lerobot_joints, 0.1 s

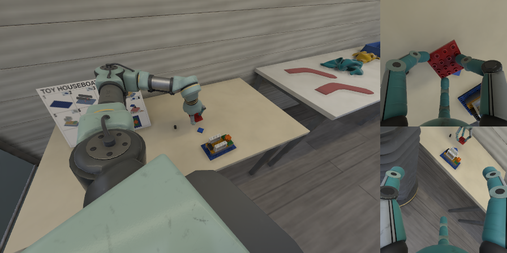R joints 47 58 -22 118 -89 100 -157, 385 -188 275, -4 82 -56, 100 3 -2, 142, tips 0 -82 147, 71 41 147, -71 41 147. L joints 75 77 -85 123 -145 95 0, 432 424 81, 28 15 -95, 91 -35 21, 57, tips 0 33 146, 34 -17 147, -34 -16 147. Torso joints 282. Base. Camera 76 59 574, 44 49 -75, 75 -67 0
{"right_j1.pos": 47.4, "right_j2.pos": 58.3, "right_j3.pos": -21.8, "right_j4.pos": 117.9, "right_j5.pos": -89.3, "right_j6.pos": 99.9, "right_j7.pos": -156.7, "right_grip.pos": 100, "right_thumb_x.pos": 0.0, "right_thumb_y.pos": -81.8, "right_thumb_z.pos": 146.7, "right_index_x.pos": 70.7, "right_index_y.pos": 40.8, "right_index_z.pos": 146.7, "right_middle_x.pos": -70.7, "right_middle_y.pos": 40.8, "right_middle_z.pos": 146.7, "left_j1.pos": 74.9, "left_j2.pos": 76.9, "left_j3.pos": -84.6, "left_j4.pos": 122.5, "left_j5.pos": -144.7, "left_j6.pos": 94.8, "left_j7.pos": 0.4, "left_grip.pos": 40, "left_thumb_x.pos": 0.0, "left_thumb_y.pos": 33.0, "left_thumb_z.pos": 145.7, "left_index_x.pos": 34.4, "left_index_y.pos": -17.0, "left_index_z.pos": 146.7, "left_middle_x.pos": -33.9, "left_middle_y.pos": -16.1, "left_middle_z.pos": 146.5, "t1.pos": 281.7, "forward.pos": 0.0, "left.pos": 0.0, "turn_left.pos": 0.0}

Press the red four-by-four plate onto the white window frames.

{"right_j1.pos": 47.5, "right_j2.pos": 58.3, "right_j3.pos": -21.8, "right_j4.pos": 117.9, "right_j5.pos": -89.3, "right_j6.pos": 99.9, "right_j7.pos": -156.7, "right_grip.pos": 100, "right_thumb_x.pos": 0.0, "right_thumb_y.pos": -81.8, "right_thumb_z.pos": 146.7, "right_index_x.pos": 70.7, "right_index_y.pos": 40.8, "right_index_z.pos": 146.8, "right_middle_x.pos": -70.7, "right_middle_y.pos": 40.8, "right_middle_z.pos": 146.8, "left_j1.pos": 76.1, "left_j2.pos": 71.8, "left_j3.pos": -82.9, "left_j4.pos": 130.9, "left_j5.pos": -146.8, "left_j6.pos": 102.5, "left_j7.pos": 10.3, "left_grip.pos": 29, "left_thumb_x.pos": 0.0, "left_thumb_y.pos": 25.4, "left_thumb_z.pos": 143.6, "left_index_x.pos": 16.6, "left_index_y.pos": -9.8, "left_index_z.pos": 141.7, "left_middle_x.pos": -16.8, "left_middle_y.pos": -9.7, "left_middle_z.pos": 141.6, "t1.pos": 281.7, "forward.pos": 0.0, "left.pos": 0.0, "turn_left.pos": 0.0}
